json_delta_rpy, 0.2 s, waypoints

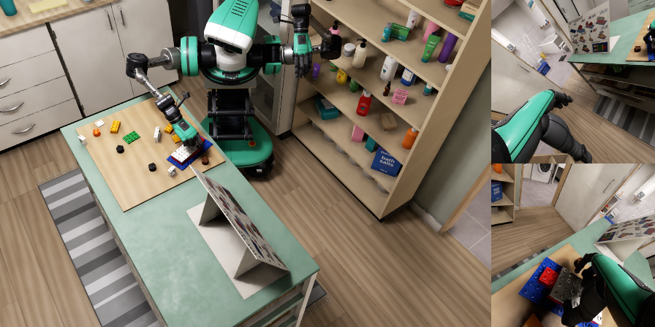R 637 -177 52, -5 2 -100, 68 73 -2, 38, tips 15 11 113, 16 82 113, 6 45 63, -11 43 56, -22 42 51. L 425 279 279, 1 0 -100, -100 0 -1, 96, tips 15 12 123, 21 -106 124, 4 -106 125, -13 -107 122, -28 -104 102. Base. Camera 1857 -53 1412, -63 6 -78, 7 100 1

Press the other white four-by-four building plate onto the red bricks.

{"right": {"position": {"x": -0.3, "y": -0.6, "z": 24.6}, "rotation": {"roll": -0.1, "pitch": 0.0, "yaw": 0.0}, "grip": 0.41, "thumb": {"thumb_x": -0.2, "thumb_y": -1.2, "thumb_z": 2.7}, "index": {"index_x": -0.2, "index_y": 2.9, "index_z": 4.4}, "middle": {"middle_x": 0.0, "middle_y": -1.0, "middle_z": 5.0}, "ring": {"ring_x": 0.0, "ring_y": -2.0, "ring_z": 3.0}, "little": {"little_x": 0.0, "little_y": -2.0, "little_z": 4.0}}, "left": {"position": {"x": -0.5, "y": 0.1, "z": 0.0}, "rotation": {"roll": -0.1, "pitch": 0.0, "yaw": 0.0}, "thumb": {"thumb_x": 0.0, "thumb_y": -0.1, "thumb_z": 0.0}}, "base": {"forward": -0.2, "left": -0.1, "turn_left": 0.0}}
